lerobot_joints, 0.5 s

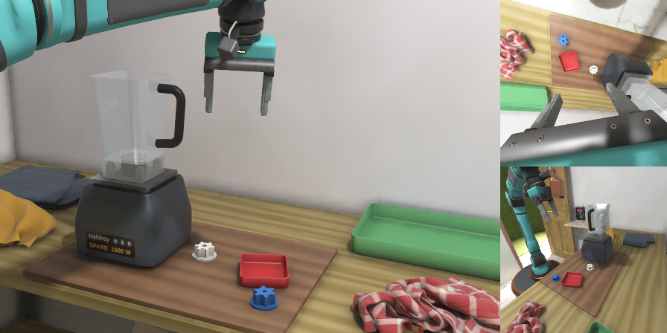R joints 40 -7 88 12 87 -40, 511 -322 368, 28 3 -96, -2 100 2, 82. Camera -452 -322 539, 96 -3 -28, -2 -100 3
{"j1.pos": 40.3, "j2.pos": -7.2, "j3.pos": 88.3, "j4.pos": 11.7, "j5.pos": 87.3, "j6.pos": -40.4, "grip.pos": 75}

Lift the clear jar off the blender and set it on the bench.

{"j1.pos": 35.3, "j2.pos": -13.1, "j3.pos": 98.0, "j4.pos": 30.0, "j5.pos": 63.9, "j6.pos": -42.8, "grip.pos": 36}
